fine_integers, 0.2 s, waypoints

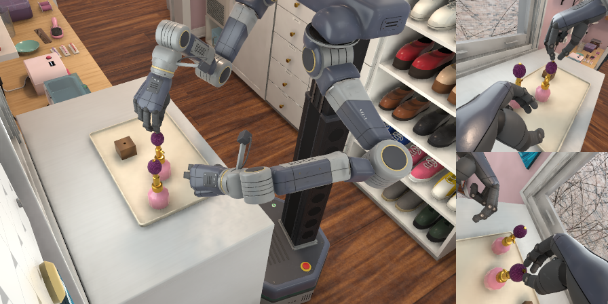R 508 129 196, 8 -6 -99, 64 77 1, 6, tips 15 36 125, 24 58 126, 6 56 126, -10 40 66, -21 39 59. L 414 278 137, -24 -67 -70, -94 34 0, 35, tips 15 -22 124, 23 -72 126, 6 -72 125, -10 -40 66, -21 -39 59. Base. Camera 623 983 936, -25 -67 -70, -95 32 3
50822,12898,19557,10358,28627,-443,639,1478,3561,12488,2411,5842,12551,584,5557,12593,-981,4023,6599,-2124,3869,5945,41352,27764,13735,13996,-19900,5846,3459,1505,-2220,12447,2346,-7193,12551,638,-7165,12545,-975,-3983,6572,-2136,-3873,5944,0,0,0

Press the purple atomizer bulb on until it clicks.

50821,12869,19311,10529,29113,-189,0,1487,4159,12488,2411,5292,12550,630,5136,12587,-992,4020,6545,-2092,3875,5954,41321,27769,13745,13995,-19902,5847,3474,1517,-2201,12449,2344,-7198,12549,635,-7170,12541,-977,-3987,6523,-2115,-3867,5937,3,0,0
